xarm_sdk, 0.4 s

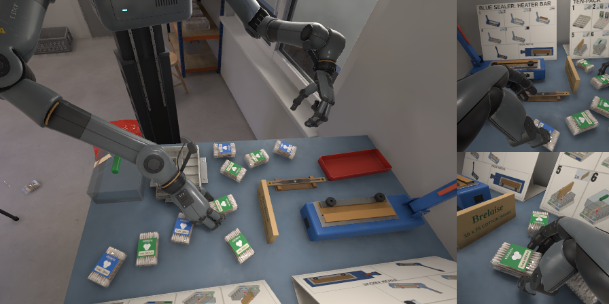R 651 -75 26, 7 53 -85, 99 -11 1, 46, tips 17 15 124, 26 78 125, 6 78 125, -13 40 66. L 571 284 167, -6 -53 -85, -99 12 -1, 62, tips 17 -8 124, 27 -86 125, 6 -86 125, -13 -40 67. Camera 869 -224 617, -49 39 -78, 53 84 8
right.set_servo_cartesian([650.8, -74.7, 25.6, 179.6, -32.1, 83.6])
right.set_gripper_position(411)
right.move_thumb(16.5, 14.9, 123.7)
right.move_index(26.4, 78.0, 124.8)
right.move_middle(5.6, 77.7, 125.1)
right.move_ring(-13.1, 40.2, 66.4)
left.set_servo_cartesian([571.3, 283.9, 166.7, -179.5, -32.3, -96.9])
left.set_gripper_position(545)
left.move_thumb(16.8, -7.8, 123.6)
left.move_index(27.1, -86.1, 124.6)
left.move_middle(5.6, -85.6, 124.6)
left.move_ring(-13.1, -40.4, 67.1)

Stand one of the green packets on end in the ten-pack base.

right.set_servo_cartesian([650.8, -74.6, 25.7, 179.6, -32.1, 83.6])
right.set_gripper_position(259)
right.move_thumb(17.6, 27.3, 121.8)
right.move_index(26.3, 71.8, 123.9)
right.move_middle(5.6, 71.4, 123.3)
right.move_ring(-13.1, 40.2, 63.4)
left.set_servo_cartesian([571.1, 283.7, 166.6, -179.5, -32.3, -96.9])
left.set_gripper_position(549)
left.move_thumb(16.9, -7.4, 123.6)
left.move_index(27.1, -86.8, 124.6)
left.move_middle(5.6, -85.7, 124.6)
left.move_ring(-13.1, -40.4, 67.2)
